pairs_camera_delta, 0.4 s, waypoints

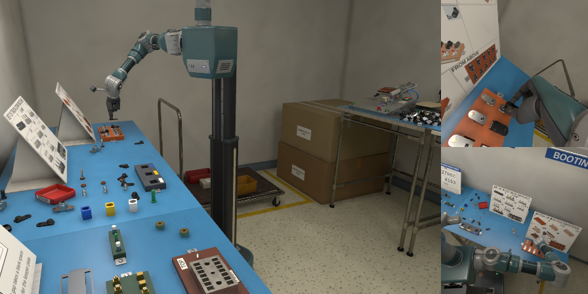R -615 -170 1866, -2 96 29, -40 -27 87, 1, tips 16 35 124, 16 56 125, 7 45 62, -10 43 56, -22 41 51. Base. Camera 1389, 1 -95 -30

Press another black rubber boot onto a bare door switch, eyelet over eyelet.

position x=+0 y=+8 z=+3 rotation rx=+0.8 ry=+0.7 rz=+0.7 grip=-1 thumb thumb_x=+1 thumb_y=+11 thumb_z=-4 index index_x=+1 index_y=-10 index_z=-3 middle middle_x=+0 middle_y=+0 middle_z=+0 ring ring_x=+0 ring_y=+0 ring_z=+0 little little_x=+1 little_y=-1 little_z=+1
